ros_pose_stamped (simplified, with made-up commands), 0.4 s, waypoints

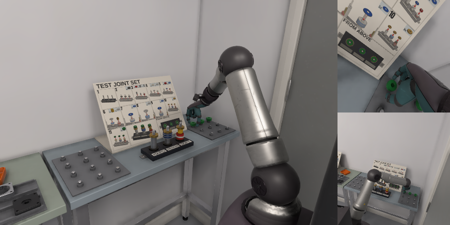R 551 -356 17, 0 0 -100, 98 -18 0, 27, tips 15 18 125, 15 76 125, 6 44 74, -10 40 66, -22 40 59. Base. Camera -28 547 428, 61 -73 -32, -76 -64 3
pose: {position: {x: 0.5505, y: -0.3559, z: 0.0170}, orientation: {x: 0.768, y: 0.641, z: 0.002, w: 0.000}}
gripper: {position: 0.0272}
thumb: {thumb_x: 0.0153, thumb_y: 0.0175, thumb_z: 0.1247}
index: {index_x: 0.0152, index_y: 0.0757, index_z: 0.1255}
middle: {middle_x: 0.0057, middle_y: 0.0438, middle_z: 0.0741}
ring: {ring_x: -0.0098, ring_y: 0.0404, ring_z: 0.0661}
little: {little_x: -0.0216, little_y: 0.0396, little_z: 0.0594}
base: {forward: 0.0000, left: 0.0000, turn_left: 0.000}

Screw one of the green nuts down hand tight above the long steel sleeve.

pose: {position: {x: 0.5505, y: -0.3557, z: 0.0167}, orientation: {x: 0.768, y: 0.641, z: 0.001, w: 0.000}}
gripper: {position: 0.0211}
thumb: {thumb_x: 0.0153, thumb_y: 0.0225, thumb_z: 0.1247}
index: {index_x: 0.0153, index_y: 0.0707, index_z: 0.1250}
middle: {middle_x: 0.0056, middle_y: 0.0439, middle_z: 0.0743}
ring: {ring_x: -0.0098, ring_y: 0.0403, ring_z: 0.0664}
little: {little_x: -0.0218, little_y: 0.0398, little_z: 0.0588}
base: {forward: 0.0000, left: -0.0003, turn_left: 0.000}
